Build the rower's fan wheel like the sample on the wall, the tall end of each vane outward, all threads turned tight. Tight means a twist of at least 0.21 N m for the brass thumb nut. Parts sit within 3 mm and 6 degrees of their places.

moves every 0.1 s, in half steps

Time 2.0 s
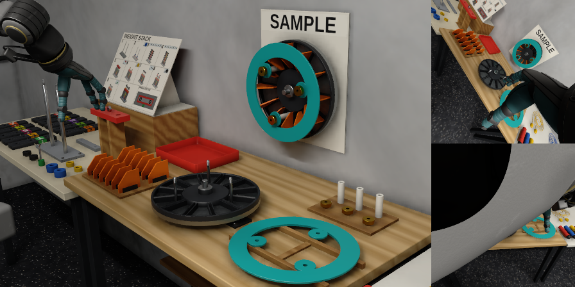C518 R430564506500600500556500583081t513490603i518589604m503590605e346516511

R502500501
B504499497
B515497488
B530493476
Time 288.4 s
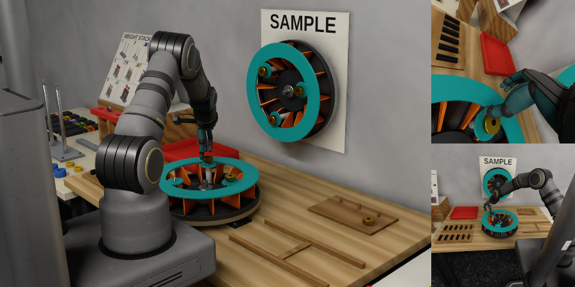C518 R489626616500600500510500599051t522507605i517570606m503571605e477540523

R539500488
R529502474t488498499
R516502465t489494499
R500502464t492491499
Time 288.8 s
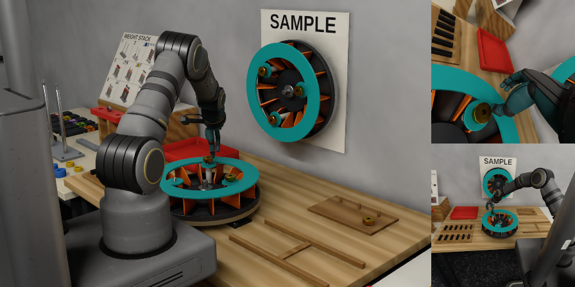C518 R495627614500600500510500599042t510516604i517570606m503571605e480540521

R486500470t496490500
R478500479t500492500
R473498490t503494501
R473500501t505497501
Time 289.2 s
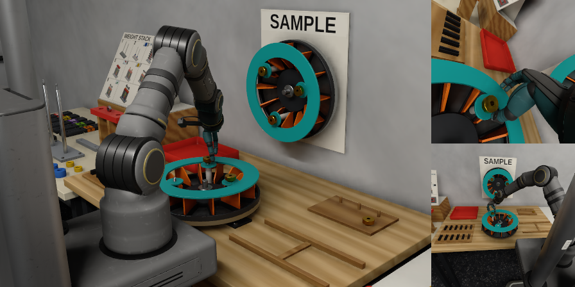C518 R493627610500600500510500600052t505506603i517570606m503571605e479537519

R473498511t507500501
R480498523t508503501
R490498529t508506501
R502498533t507510501
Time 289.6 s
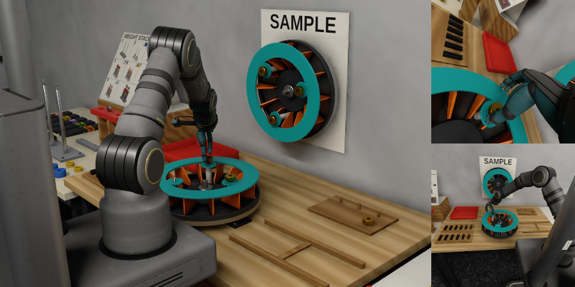C518 R488627611500600500510500600060t511498604i517570606m503571605e477538521

R516500530t503513501
R529498521t499514500
R537500510t495513500
R538500496t494509500
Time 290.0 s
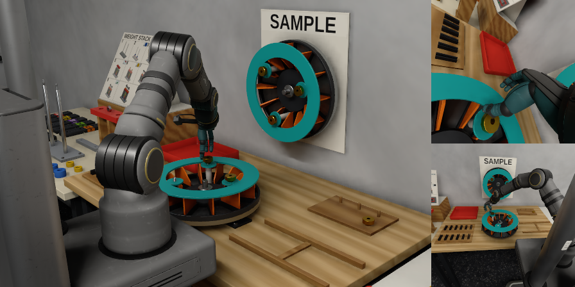C518 R490627616500600500510500599048t523510604i517570606m503571605e478541523

R535500483t491504500
R523500472t490499500
R510502466t488495500
R498502467t490490500
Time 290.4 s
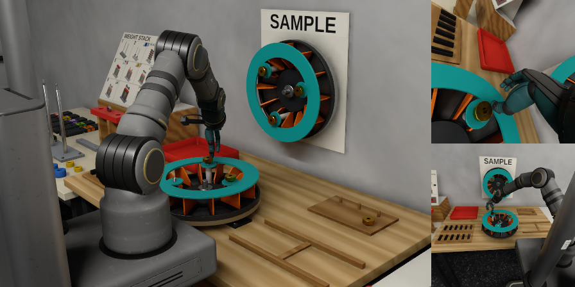C518 R494627613500600500510500599037t513521603i517570606m503571605e481539521

R484502473t493486500
R474502481t498485501
R469500492t503486501
R471500505t506489501
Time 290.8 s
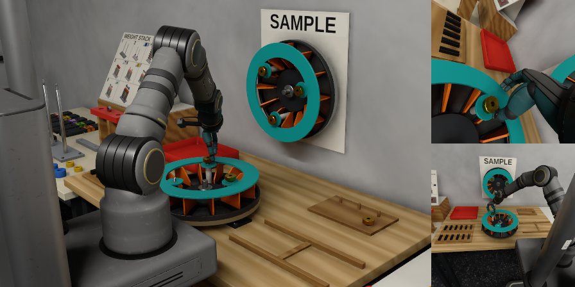C518 R492627610500600500510500600051t503507603i517570606m503571605e479537519

R475500517t509495501
R485500526t510500501
R496500531t510505501
R511500531t507509501
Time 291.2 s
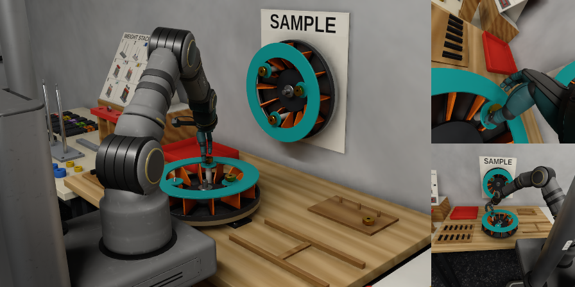C518 R488627612500600499510501600062t514496604i517570606m503571605e477538521

R523498527t502512500
R532498514t498513500
R537498503t496513500
R537500488t493510500
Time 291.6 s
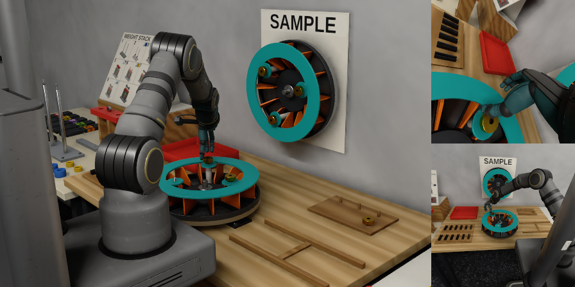C518 R490627616500600500510500599050t526508604i517570606m503571605e478541523

R533500479t489505500
R520502470t487499501
R506502466t487492501
R490502467t486487501
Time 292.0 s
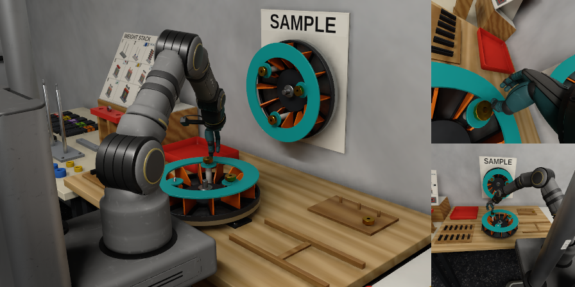C518 R494627613500600500510500599034t515524602i517570606m503571605e480539520

R480502472t489482501
R471502486t496480501
R469502499t501483501
R472502513t505488501
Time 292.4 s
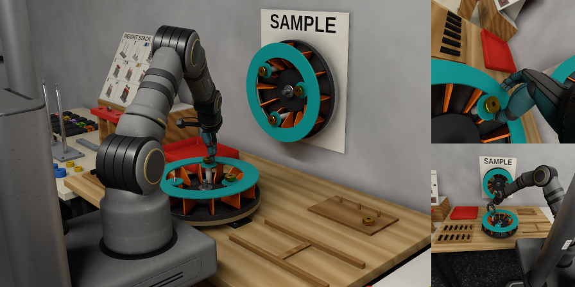C518 R491627610500600500510500600054t501504603i517570606m503571605e479537519

R480500523t508495501
R491500528t511501501
R502498530t511506501
R514498530t509511501
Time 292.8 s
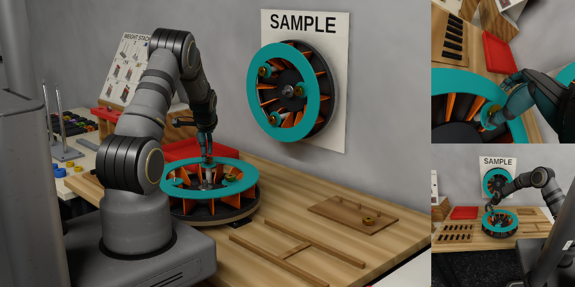C518 R488628613500600499510501600064t513494604i517570606m503571605e477539522

R527498525t503513501
R537500510t497513500
R539500495t495512500
R535500483t491510500
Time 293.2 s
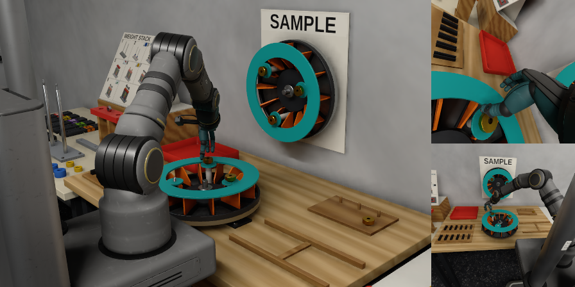C518 R491627616499600500510500599050t528508603i517570606m503571605e478541523

R529502474t487505501
R515502467t486497501
R500502464t487490501
R485504468t485485501
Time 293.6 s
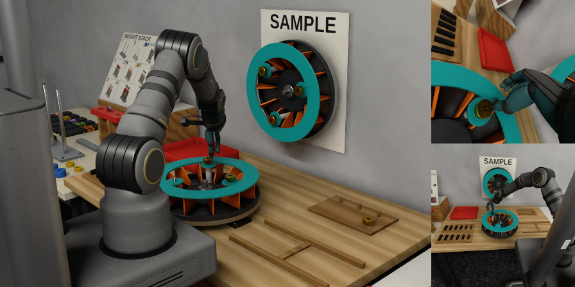C518 R494627612500600500510500599032t514526602i517570606m503571605e480539520

R473502475t490479501
R464502489t497478501
R463502502t502483500
R470500521t506490501
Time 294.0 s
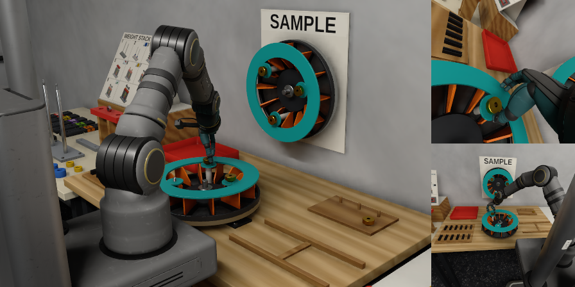C518 R490628610500600500510500600056t502502603i517570606m503571605e478537519

R482498531t509497501
R500498536t509502501
R514500538t509507501
R531500530t504510501
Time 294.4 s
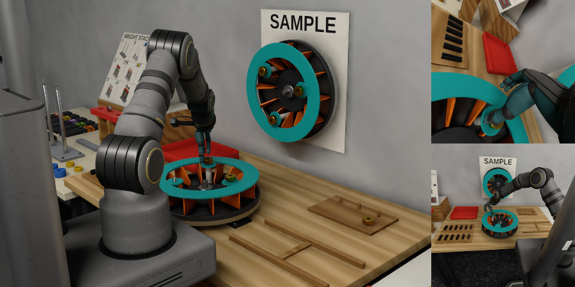C518 R487628614500600500510500600061t516497604i517570606m503571605e476540522

R541500517t499511501
R546498499t495511500
R544500484t491510500
R537500469t487506500
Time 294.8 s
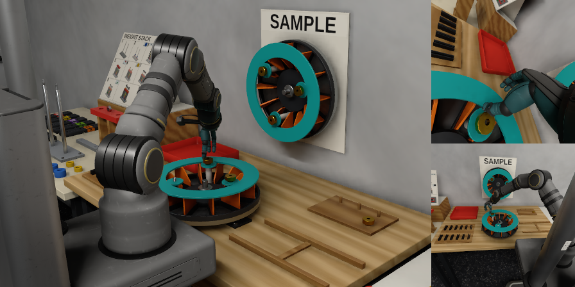C518 R492627616500600500510500599046t525512604i517570606m503571605e479542523

R526500460t485500500
R507504457t487493501
R487502458t490489501
R475500457t495489500
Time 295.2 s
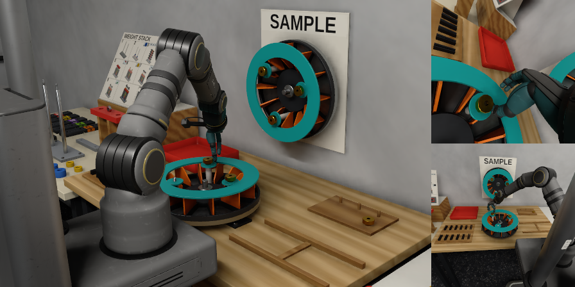C518 R495628610500600500510500599045t508513604i517570606m503571605e481538519

R471498457t499492500
R479498467t502495500
R489498481t505499501
Rt506501501
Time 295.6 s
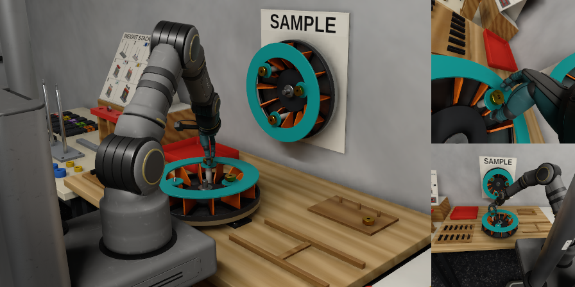C518 R490628605500600500510500600052t508506604i517570606m503571605e479534516

Rt504502500
hold
Rt501501500
R502500504
R503500517
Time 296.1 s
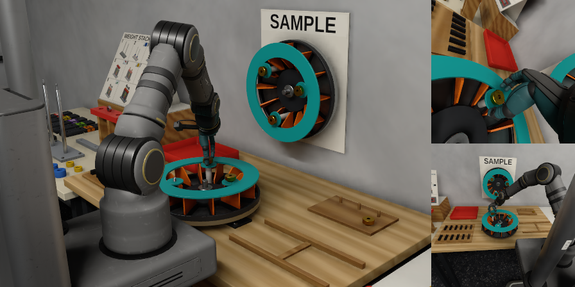C518 R490628605500600500510500600050t512508605i517570606m503571605e479534516

R500500526
R489500531
R481498533
R479498536
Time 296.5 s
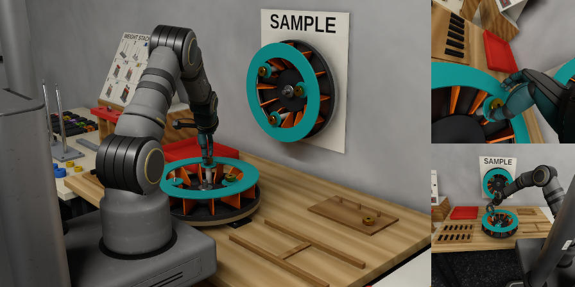C518 R488628610500600499510501600055t512503605i517570606m503571605e478537519

R489498538t501504500
R505498539t501508500
R522498531t499510500
R535498523t496509500
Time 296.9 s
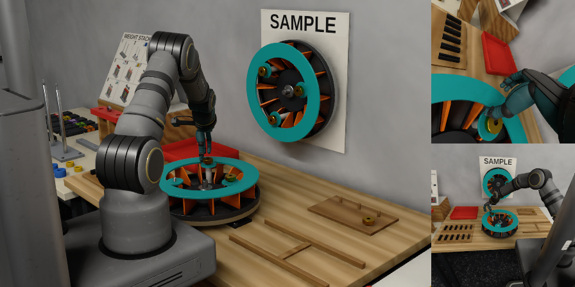C518 R488628616500600500510501600051t519507605i517570606m503571605e476540523

R543498507
R546500492t492504500
R537500476t493500499
R522500467t495497499
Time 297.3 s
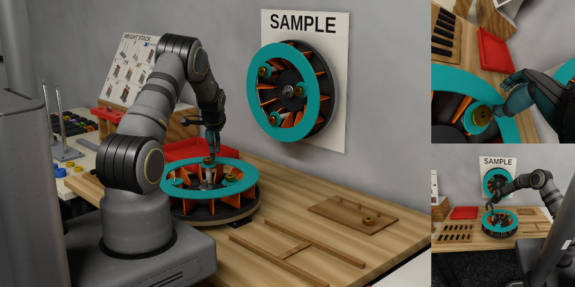C518 R495628615500600500510500600044t511514604i517570606m503571605e480542523

R506498461t497496500
R491498463t501495501
R480498461t503496501
R471498457t504496501
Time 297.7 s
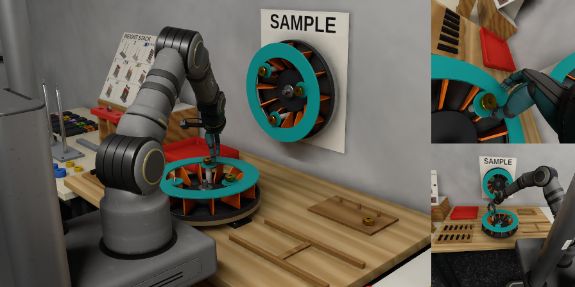C518 R493628609500600500510500600050t509509605i517570606m503571605e481538519

R473498461t505498500
R483498472t504499500
Rt501500500
hold
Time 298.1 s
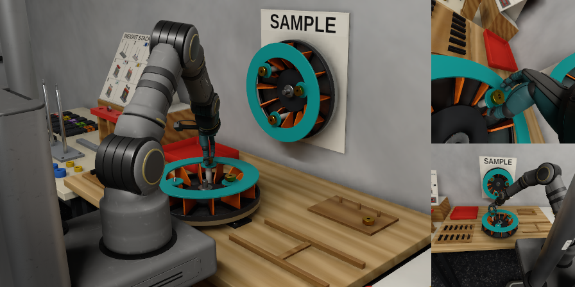C518 R490628605500600500510500600051t513507605i517570606m503571605e479534516

Rt499501500
hold
Rt500501500i500499500m500497500
R500498500t500504500i500497500m500495500
R497498501m500495500
Rt500504500i500496500m500495500
R498500499t500504500i500495500m500495500
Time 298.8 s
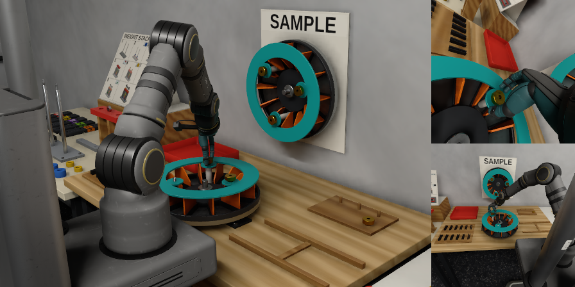C518 R490628605500600500510500600043t513511605i517567606m503566605e479534516

Rt500504500i500494500m500495500
Rt500504500i500494500m500495500
Rt500504500i500493500m500495500
Rt500505500i500493500m500495500
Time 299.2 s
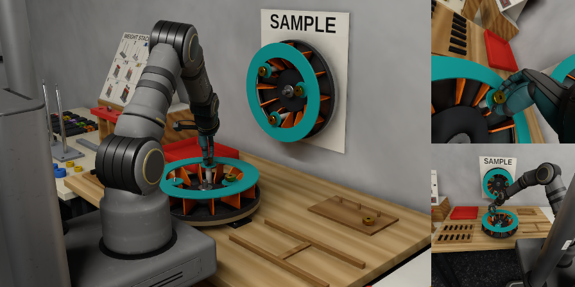C518 R490628605500600500510500600032t513516605i517560606m503560605e479534516

Rt500505500i500493500m500495500
Rt499506500i500498500m500497500
Rt499506499i500499499m500500499
R502500497500504500500t500512497i500489497m501495498
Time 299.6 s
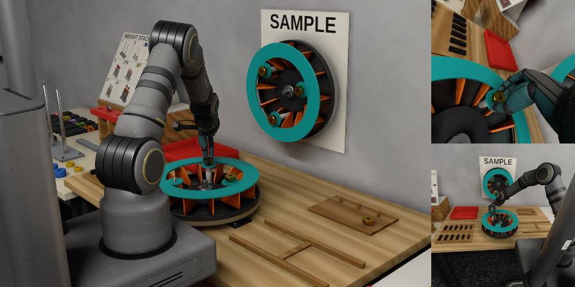C518 R490628605500600500510500600025t513520605i517558606m503558606e479534516

R502500497500520500500t502522492i499480493m501491496
R501500498500538500500t503530487i499475490m501487495
R501500498500554500500
R504498498500562500500t503529488
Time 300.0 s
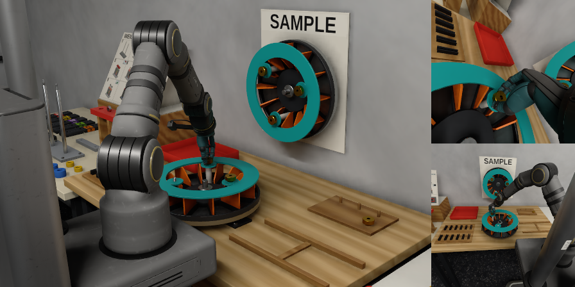C518 R489628605500600500529500596021t512522604i516555605m504557605e470533518

R507498497500564500500
R508498496500564500500t505529488
R506498494501564498500
R506496494499562497500
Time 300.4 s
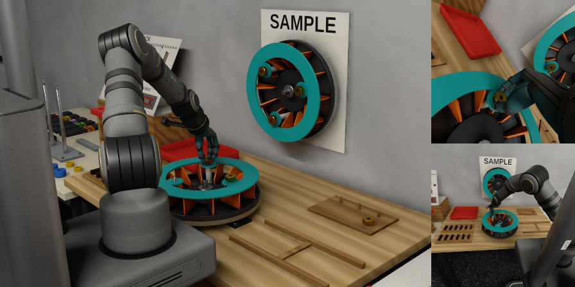C518 R489628605499600500560500580022t511522604i516555605m504557605e452536522

R506496494499546497500
hold
hold
hold
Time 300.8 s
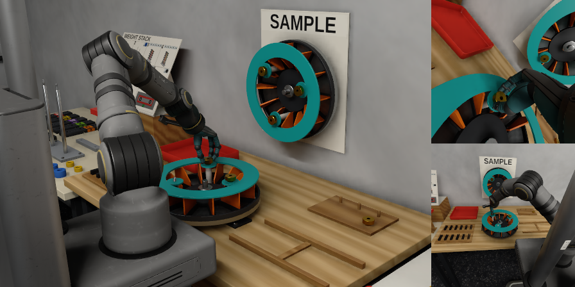C518 R489628606500600500571500570022t510522604i516555605m504557605e444540524

Rt508529488i501478491m499486495
hold
R504498493500512500500
R502498497500530500500
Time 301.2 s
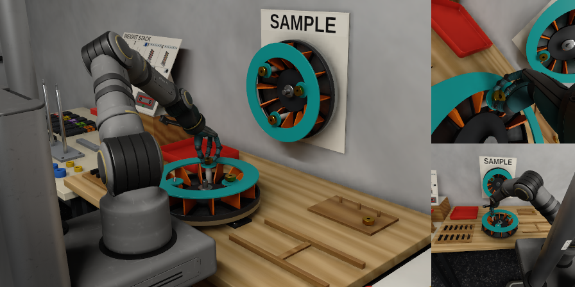C518 R490628605500600500572500569017t513523604i527549604m502556605e443541524

R505498496500548500500t506529487i490485493
R505498496500560500500
R506496494500552500500t509529487i491483492m502487494
R508498491500536500500e472534510
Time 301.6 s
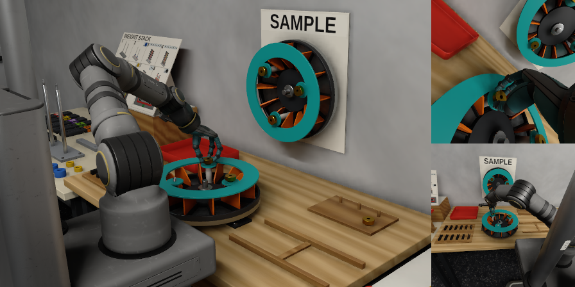C518 R489628605500600500588500547018t510524604i524551605m502558606e436547526

R508498491
Rt510528488i491481491m501484493
hold
Rt504529488i492482493m500484495
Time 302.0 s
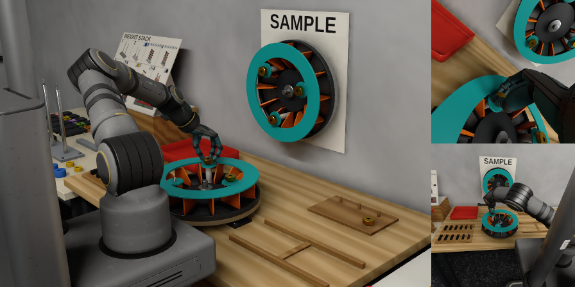C518 R490628607500600501591499541007t523534601i516551605m503556605e434549527

R508498484497506501500t496523489i498479491
R502498479497516501500t493513494
R503498481497528501500
R503498481498538499500i495485492
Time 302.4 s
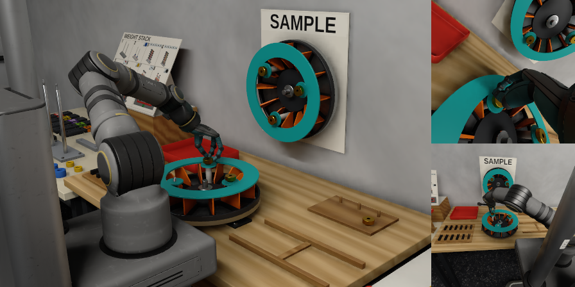C518 R490628606500600501594500534000t526539599i523546604m503554605e434551528

R500498481498542499500i494486493
R500500481498532499500
R502500479497520501500
hold
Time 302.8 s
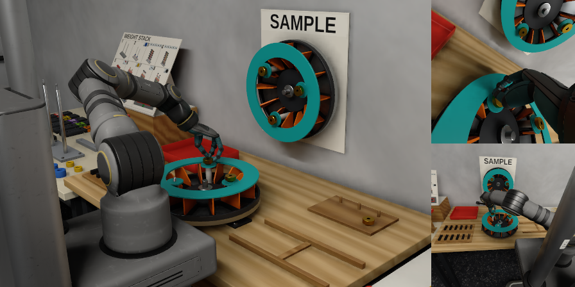C518 R490628606500600501598499518000t526539599i524545603m503555606e433555530

hold
hold
Rt494511495i492488495
Rt493504499i493494497m501493497
Rt491486504i495508501m501503499
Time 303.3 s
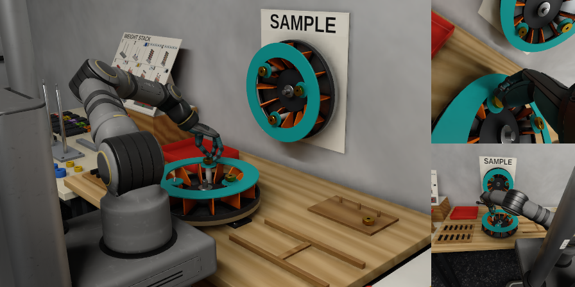C518 R491627606500600501598499518000t525542598i520548605m503555606e433555530

R499500480t491471507i499517501m500511500
Rt488468506i499518500m500512499
Rt484464506i498514500m500509500
Rt478464504i499506500
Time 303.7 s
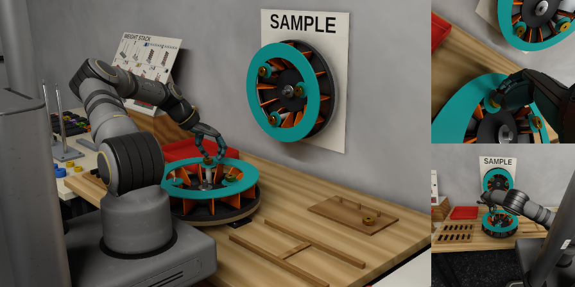C518 R492627605500600501599499516021t529533599i518566605m503566605e433555530

Rt476462502i499501500m500501500
Rt474463499i500499500
Rt493496499
Rt504511501
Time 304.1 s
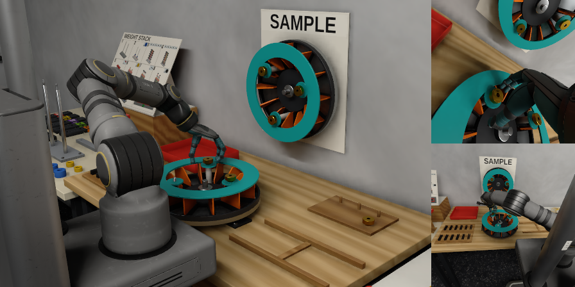C518 R490628604500600500599500517059t505496602i518567605m503567605e433555529

Rt508516502
Rt506511501
hold
hold
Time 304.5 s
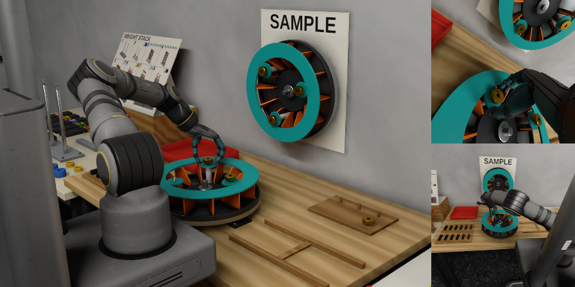C518 R490628604500600500599500517044t512510604i518567605m503567605e433555529

hold
R503496499
R503482499
R508464496500498500500
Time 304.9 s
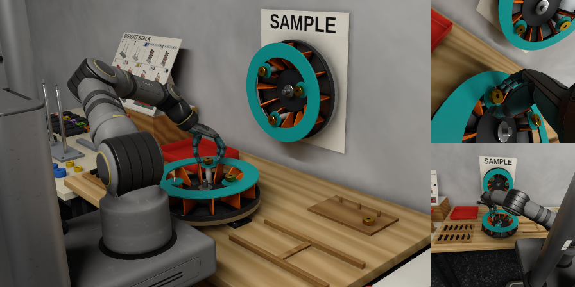C518 R490626604500600500599500517042t512512604i518567605m503567605e433555529

R529450481500490500500
R557448464500482500500
R588460446500474500500
R607478436500472500500
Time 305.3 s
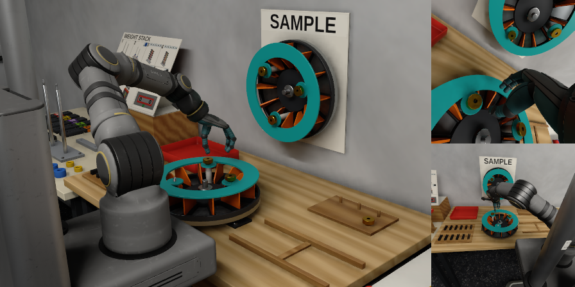C518 R500619598500600500596500527042t513512604i518567605m503567605e436547526

R615492430500470500500
R618498429500470500500
R619500428500468500500
R619500428500470500500
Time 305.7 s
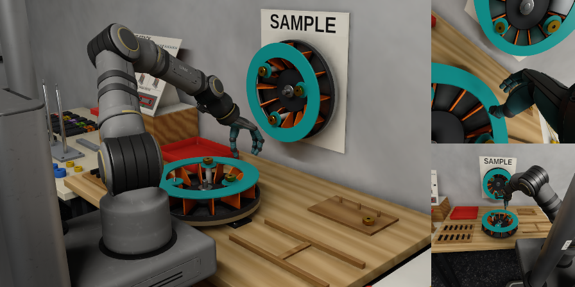C518 R519619587500600500590500543042t513512604i518567605m503567605e448537522

R619500428500470500500
R619500428500470500500
R619498428500468500500
R619498428500468500500
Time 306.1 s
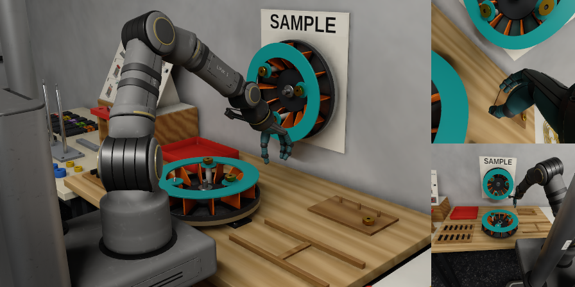C518 R538619575500600499581500558042t513512604i518567605m503567605e467530515

R620496426500468500500
R622496424500470500500
R622496424502470501500
R620498426502470501500
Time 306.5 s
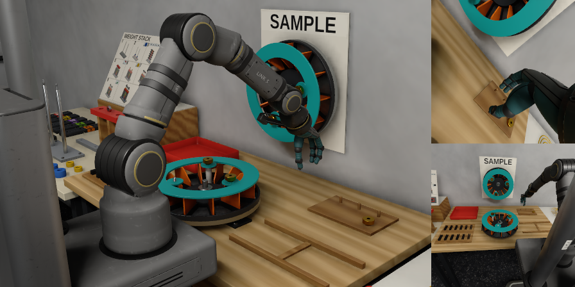C518 R557619564500600499570501572042t513512604i518567605m503567605e487529503

R620502426503470499500
R620508426503470499500
R618522427501470498500
R613538430500468500500e588578460
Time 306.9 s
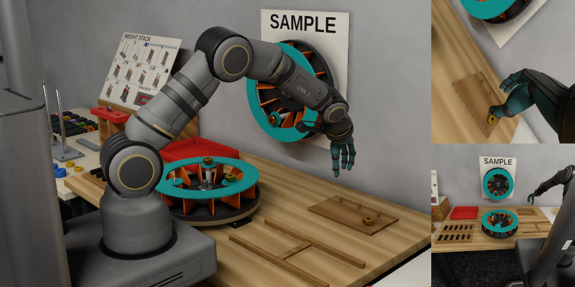C518 R576620552500600500557500582042t513512604i518567605m503567605e503536492

R597564439500468500500
R580582452500470500500
R552592467500476500500
R529586481501482498500
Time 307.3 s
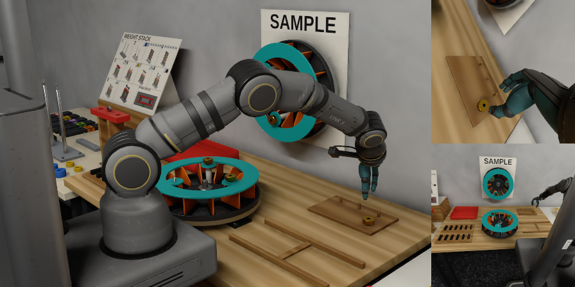C518 R589633545500600500542501591042t513512604i518567605m503567605e516552488

R511566490501488498500
R502546497
R501524498
hold
